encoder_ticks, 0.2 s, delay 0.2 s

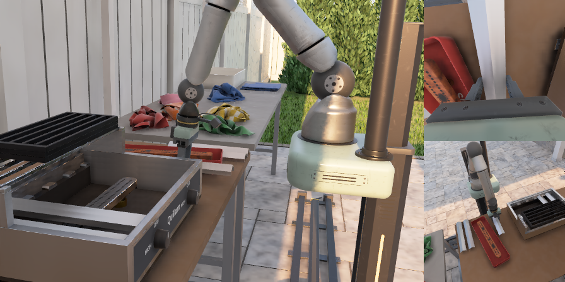R joints -1 36 4 127 -12 12 16, 454 28 30, 9 0 -100, 1 100 0, 50. Torso joints 574. Camera 111 1259 441, 20 -95 -26, -98 -21 3
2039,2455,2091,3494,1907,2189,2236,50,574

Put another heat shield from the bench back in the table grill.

1957,2364,2092,3532,1935,2243,2292,40,575
